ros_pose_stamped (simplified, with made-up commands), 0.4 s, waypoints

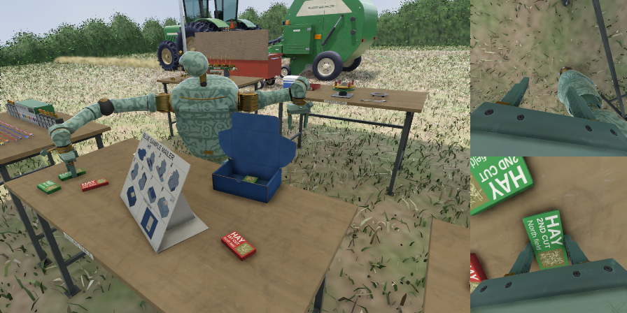R 499 -626 14, 0 -1 -100, -63 -78 0, 58. L 218 502 164, -1 0 -100, 30 -95 0, 76. Base. Camera 1593 326 623, -90 -11 -42, -10 99 -4
right_pose: {position: {x: 0.4988, y: -0.6263, z: 0.0144}, orientation: {x: 0.942, y: -0.335, z: 0.003, w: 0.002}}
right_gripper: {position: 0.0577}
left_pose: {position: {x: 0.2177, y: 0.5018, z: 0.1639}, orientation: {x: 0.989, y: 0.150, z: -0.005, w: 0.002}}
left_gripper: {position: 0.0755}
base: {forward: 0.0000, left: 0.0000, turn_left: 0.000}

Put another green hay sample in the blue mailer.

right_pose: {position: {x: 0.4985, y: -0.6261, z: 0.0428}, orientation: {x: 0.945, y: -0.328, z: 0.004, w: 0.003}}
right_gripper: {position: 0.0553}
left_pose: {position: {x: 0.2179, y: 0.5018, z: 0.1639}, orientation: {x: 0.988, y: 0.156, z: -0.005, w: 0.000}}
base: {forward: 0.0000, left: -0.0001, turn_left: 0.000}
